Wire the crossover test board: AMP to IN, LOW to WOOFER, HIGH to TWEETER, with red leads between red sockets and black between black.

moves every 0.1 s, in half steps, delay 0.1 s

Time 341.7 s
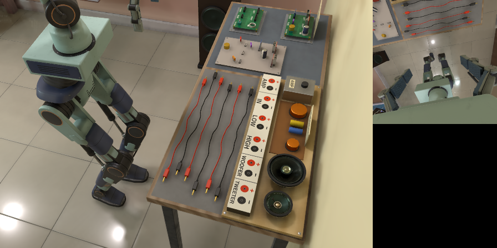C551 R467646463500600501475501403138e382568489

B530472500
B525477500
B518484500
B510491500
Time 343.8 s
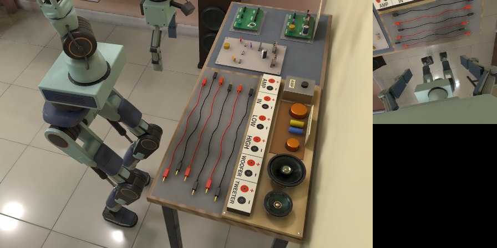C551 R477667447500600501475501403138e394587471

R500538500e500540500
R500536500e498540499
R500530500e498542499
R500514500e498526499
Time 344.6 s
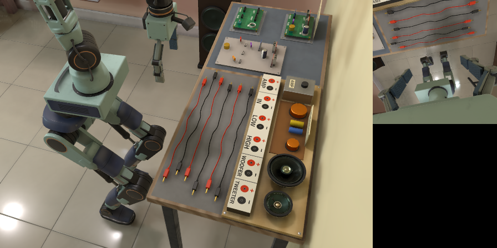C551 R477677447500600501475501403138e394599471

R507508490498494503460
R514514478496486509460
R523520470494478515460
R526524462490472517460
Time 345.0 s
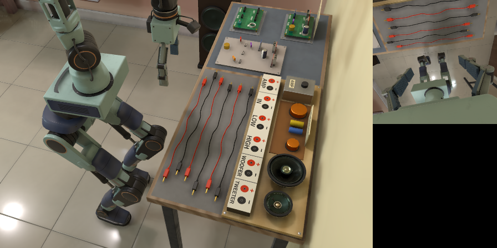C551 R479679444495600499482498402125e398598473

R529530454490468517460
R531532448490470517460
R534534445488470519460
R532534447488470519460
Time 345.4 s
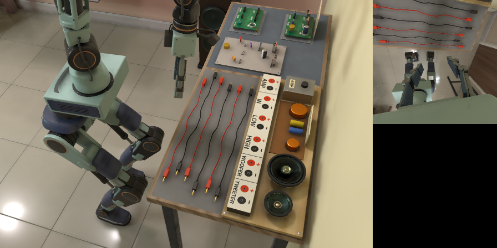C551 R486685433483598489506490401069e419599479

R532534447490470517460
R532532447490470517474
R531534448490468517500
R531534448490468517500
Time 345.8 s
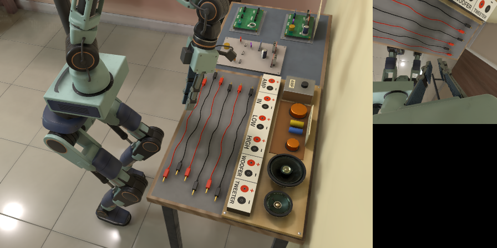C551 R493692422473593476530485406021e438604483

R530534447488470516500
R530534447488470516500
R530536447490468517500
R530536447490468517500
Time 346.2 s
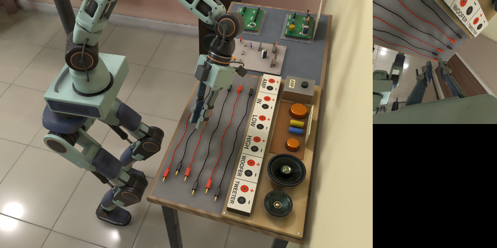C551 R500700410468587462553484417021e452611483

R525536446490470517500
R524538448490470517500
R523540450491470516500
R522540451491468516500
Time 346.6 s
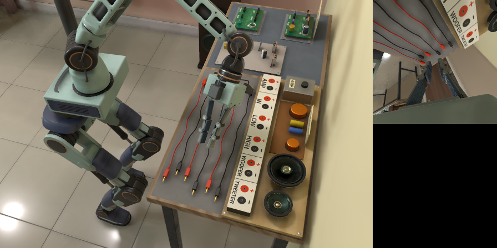C551 R506708398467579449573487433021e462619481

R517544450490468517500e535534506
R511548456488468516500
R502546467488468516500
R493540480491470516500
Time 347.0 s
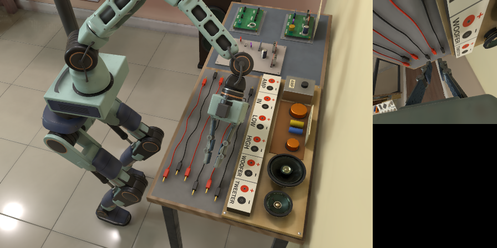C551 R509718388471571436588494453021e470626481

R491532488492476514500
R492524491493484510500
R498510496496492505500
R498502499
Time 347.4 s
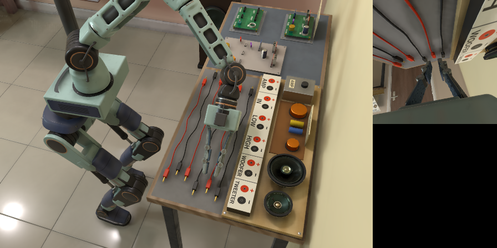C551 R508725385475564427595500467021e473630485

hold
hold
R498506496
R498514493
R497516490
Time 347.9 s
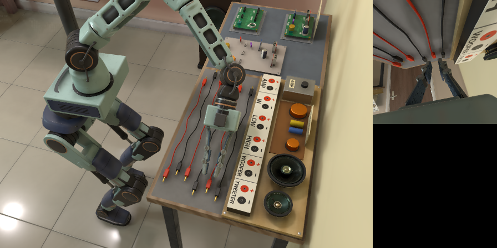C551 R508725385475564427595500468021e473630485

R496516492
R496518492501500498500
R497524490
R497524490
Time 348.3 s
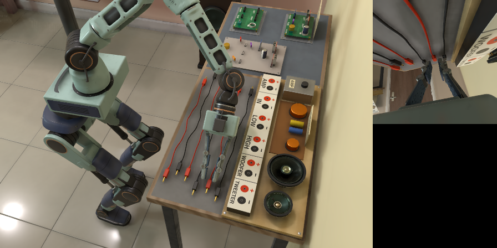C551 R507729383475564428595500468021e475632484

R498518493
R500510497
R498506499
hold
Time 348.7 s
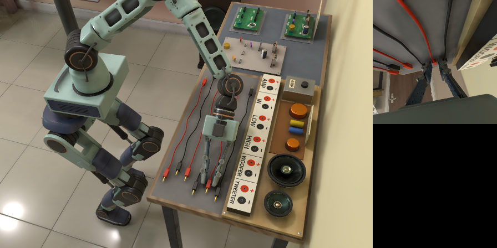C551 R507732382476564427595499468021e477634483

hold
R498506499502500501490
R498506499502500501490
R498506499500500500490
R494506501500500500487
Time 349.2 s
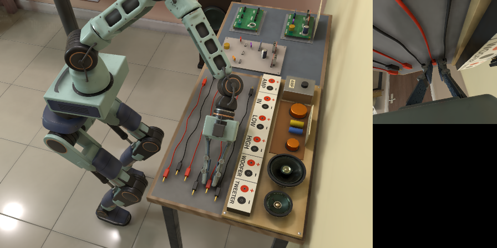C551 R507732381476564427595499468012e477634483

hold
hold
R496500499
R496490499
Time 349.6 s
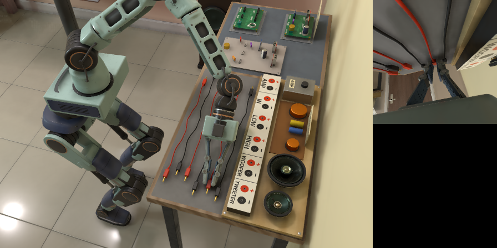C551 R507732381477564427595499469011e477634483

R498480499501504498500
R500470500505508494500
R501468498509512484500
R501466496511518478500
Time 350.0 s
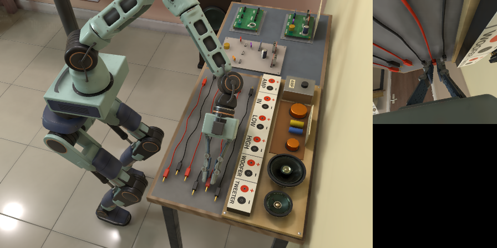C551 R506728381476566429594498466011e474631482

R501466496512520474500
R501466496513522472500
R499466494513522472500
R499468494513520472500
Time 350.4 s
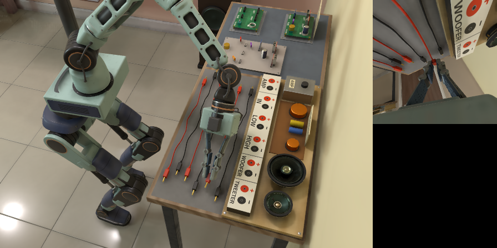C551 R507721381479576439586484452011e467623476

R501468496512520474500
R504466495513522472500
R506468495515522474500
R506472495514520475500
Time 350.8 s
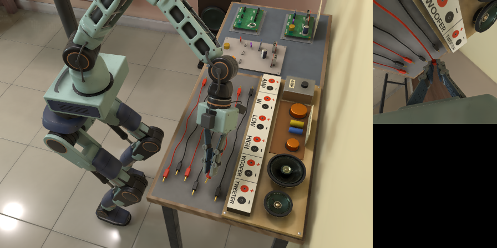C551 R507714380487585450573473437011e459617470

R511474496512520474500
R516480495513522472500
R520486493513522472500
R522492494513520472500
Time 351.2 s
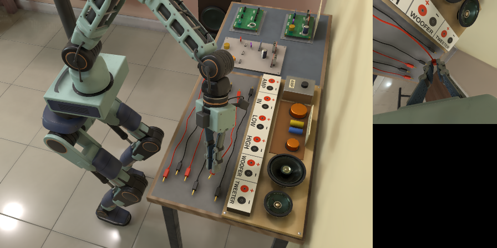C551 R509708379498592460555468423011e454614465

R522496494513520472500
R523496492513520472500
R523498492512520474500
R522498491512522474500
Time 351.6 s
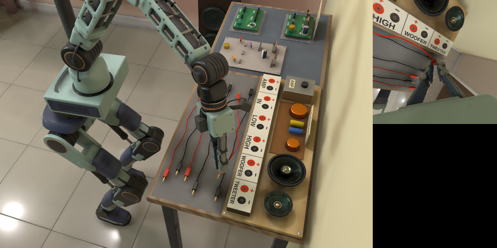C551 R514707377511594469535467413011e451613461

R523500490513522472500
R521500488513520472500
R520500490513520472500
R520500490513520472500
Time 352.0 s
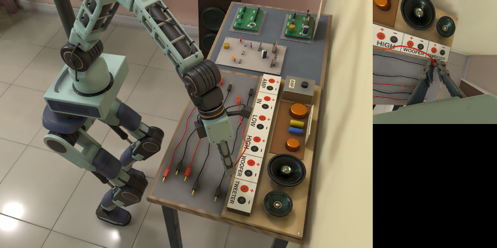C551 R520707375526593475514471405011e449613456

R520502490513520472500
R518502489512520474500
R518504489512520474500e492500487
R520508490513520472500
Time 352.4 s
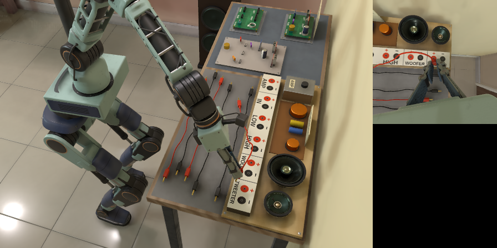C551 R524707373541589479494480402011e446613452

R514516491513522472500
R506522495513522472500
R501522498511518476500
R497520498508512483500
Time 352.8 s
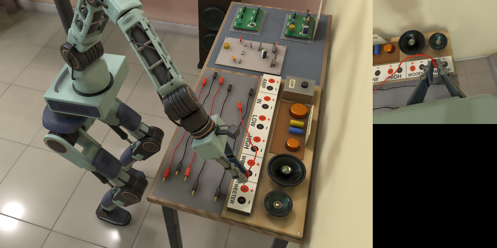C551 R527710371555581480475494403011e443613448

R496514499506508489500
hold
hold
hold
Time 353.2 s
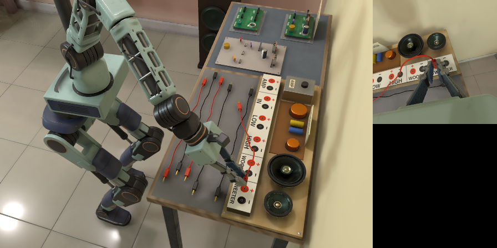C551 R527713370561576479468500405011e440613445

hold
hold
hold
R503510502
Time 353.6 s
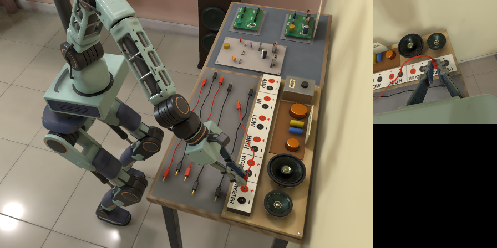C551 R527713371561576479468500405011e440613445

R506520505
R505520504
R500514500
R498514499
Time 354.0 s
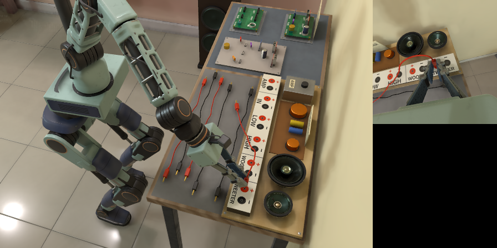C551 R528716371561576479468500405011e441614444

R498514499
R500510500
R499506502
hold
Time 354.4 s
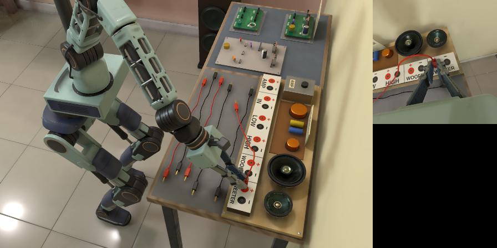C551 R527718371562576479468500405011e441615442

hold
R500514500
R500524500
R499530502
R496530502
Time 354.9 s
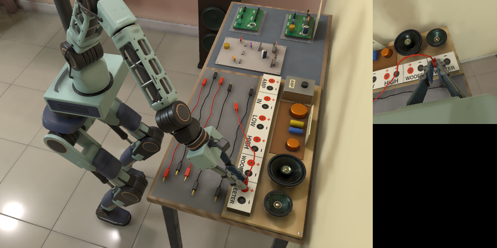C551 R527720371562576479468500405011e441615441

R495538504
R492544504
R492542504
hold
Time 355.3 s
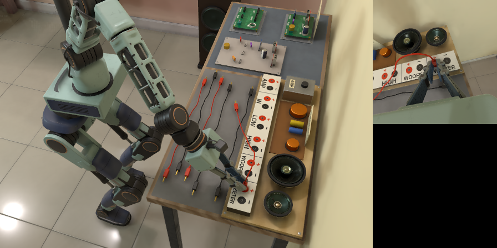C551 R527721371564574478468500405011e439616439

R496528502
R499518502
R499512502
R502506501
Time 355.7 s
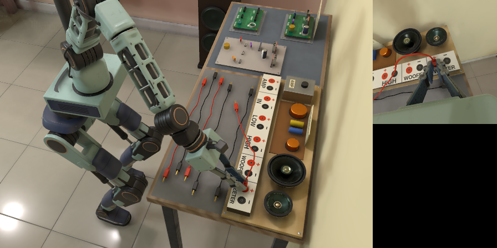C551 R527721371563575479468500405011e440616440

hold
hold
R500500500500500500500
hold
hold
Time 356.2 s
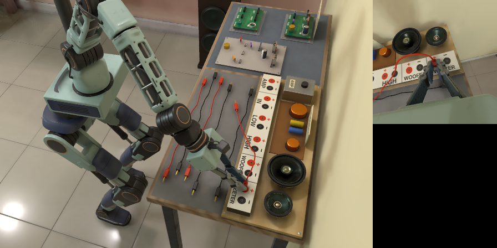C551 R527721371562576479468500405011e441616441

hold
R500500500500500500510
R500500500500500500509
hold
hold
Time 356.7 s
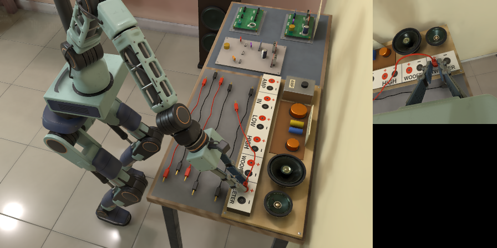C551 R527721371562576479468500405021e441616441

hold
R496500502
R492500504
R485494506502500501500
R480484507
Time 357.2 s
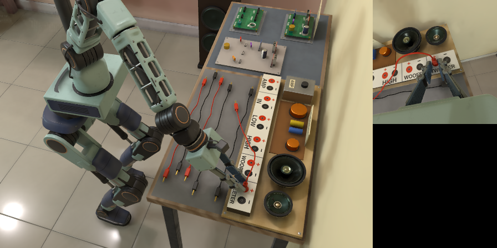C551 R526721371562576479468500405021e440615441

R473474512505504504500
R468468519511508508500
R477462530518512513500
R485462544524516518500
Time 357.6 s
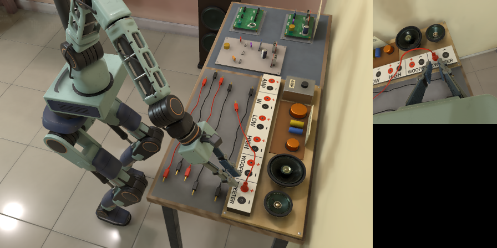C551 R521716374559579481465503406021e438611446

R495462554527520520500
R500464557527520520500
R504468558527520520500
R508472559527520520500
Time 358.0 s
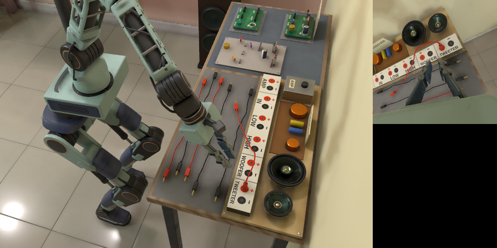C551 R519708385545589490452515414021e440609456

R512476561529520522500
R513482562530520520500
R513488562528520519500
R515492564528518519500
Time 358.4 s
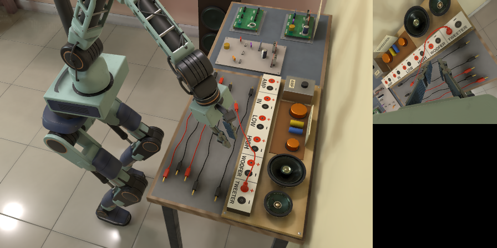C551 R521702398530595503436523426021e445610460

R518500566528518519500
R519506564528520519500
R519510562528520519500
R519514562528518519500
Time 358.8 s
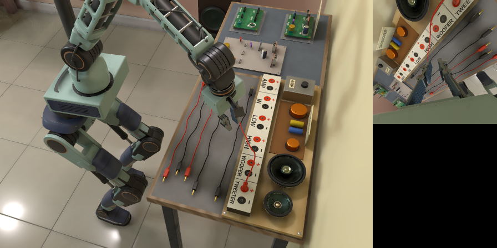C551 R524702413518596520423526442021e452614460

R520520560527518518500
R520522560527520518500
R520524560528520519500
R520528557528518519500
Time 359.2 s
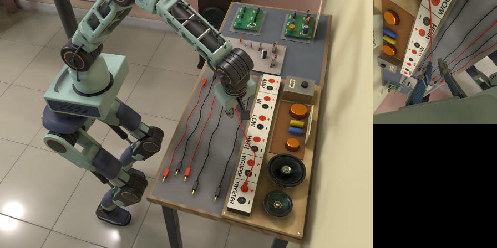C551 R528705426508592537412524460021e460620457

R520532557528518519500
R517532558528520519500
R514538555528520519500
R510544550527520518500
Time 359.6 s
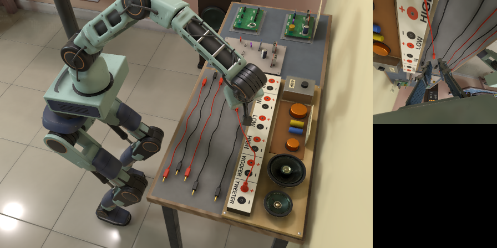C551 R532712439501583556404516478021e467629454

R506546539527520518500e526542485
R501544526527520518500e526544479
R501536516524516515500
R500524510517512510500
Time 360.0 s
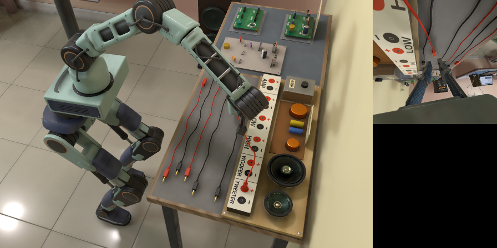C551 R533722448500570571400505495021e473638451

R498514506
R499506502502502501500
hold
R500500500500500500500
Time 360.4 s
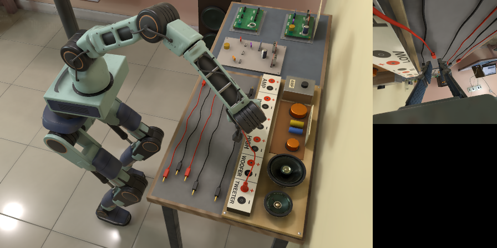C551 R533725449500564576400500500021e475642448

hold
R499508504
R498518509500498500500
R499526512500496500500
R500526510
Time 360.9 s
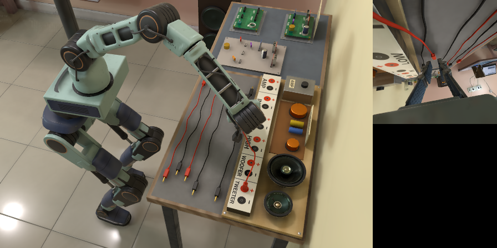C551 R533727450500564577400500500021e475642448

R500524510
R500520507
R500512503
hold
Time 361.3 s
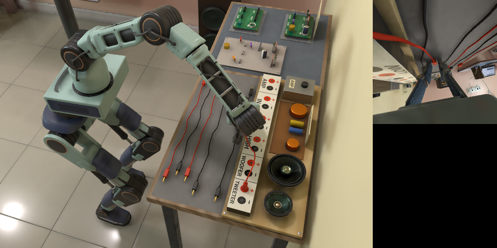C551 R533732452499564577400500498020e476644448

hold
R502506501500500500479
hold
R502506501
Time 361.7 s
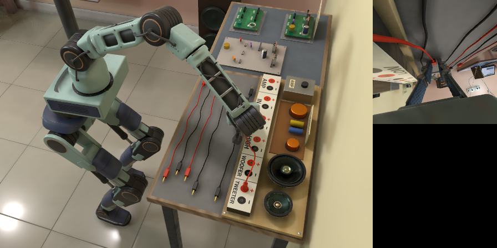C551 R533732452498564577400500498015e477644448

hold
hold
hold
R502502501
R502494501
